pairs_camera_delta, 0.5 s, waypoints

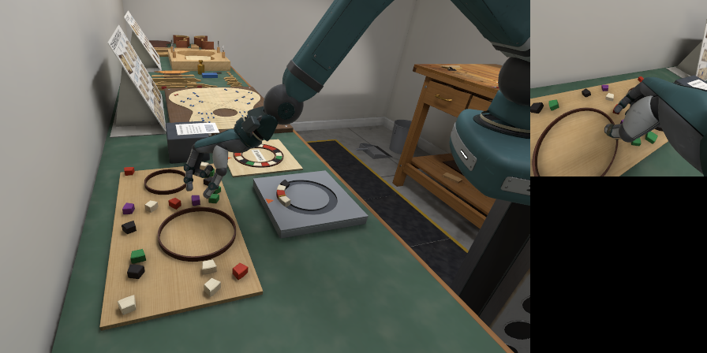R -134 24 641, -31 95 4, -87 -30 39, 16, tips 15 25 124, 15 69 125, 6 44 74. Base. Camera 429, 6 -86 -51

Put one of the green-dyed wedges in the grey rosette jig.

position x=-111 y=+40 z=-49 rotation rx=+1.1 ry=-3.6 rz=-3.2 grip=-1 thumb thumb_x=+0 thumb_y=-1 thumb_z=+0 index index_x=+0 index_y=+0 index_z=+0 middle middle_x=+0 middle_y=+0 middle_z=+0 | base forward=+0 left=+0 turn_left=+0.0
